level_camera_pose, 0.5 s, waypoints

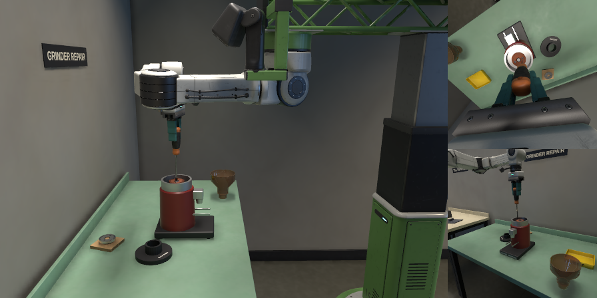R -175 263 1252, 0 100 0, -25 0 -97, 31. Base. Camera 640, 0 24 97, 100 0 0
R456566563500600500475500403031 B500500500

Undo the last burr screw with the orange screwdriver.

R456565563500600500471500404021
